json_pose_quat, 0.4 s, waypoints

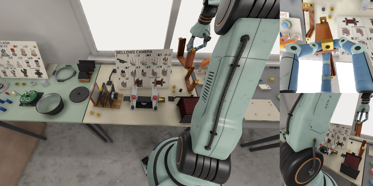R 421 -369 357, 1 -1 -100, 81 59 0, 15, tips 0 -16 143, 19 10 146, -8 5 145. Base. Camera 33 177 771, 50 -26 -83, -46 -89 0
{"arm": {"position": [0.421, -0.369, 0.357], "rotation": [0.004, 0.453, 0.892, -0.002], "gripper": 0.015, "thumb": [0.000, -0.016, 0.143], "index": [0.019, 0.010, 0.146], "middle": [-0.008, 0.005, 0.145]}, "base": [0.000, 0.000, 0.000]}

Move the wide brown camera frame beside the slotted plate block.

{"arm": {"position": [0.417, -0.347, 0.433], "rotation": [0.004, 0.425, 0.905, -0.002], "gripper": 0.000, "thumb": [0.001, -0.007, 0.138], "index": [-0.012, -0.007, 0.123], "middle": [0.015, 0.005, 0.130]}}
